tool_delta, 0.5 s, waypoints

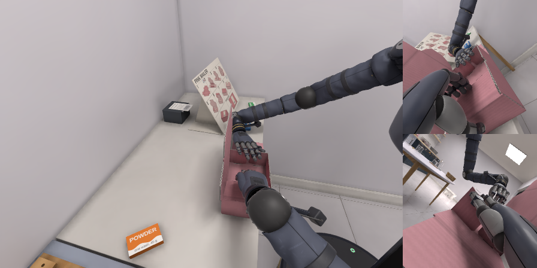R 170 551 590, 1 78 -62, 12 -62 -78, 29, tips 55 104 74, 27 143 97, 4 153 102, -18 145 97, -41 128 78. L 121 471 362, -11 95 29, -20 27 -94, 64, tips 15 -7 124, 21 -87 125, 4 -87 125, -13 -87 122, -27 -89 109. Base. Camera 543, -2 56 83, 100 4 0

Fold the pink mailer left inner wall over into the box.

R501497504501502501499t500500501i500499501m500500500r500500500l499499499 L500501507493500501499i501500500m500501500r500500500l500501500 B500500500
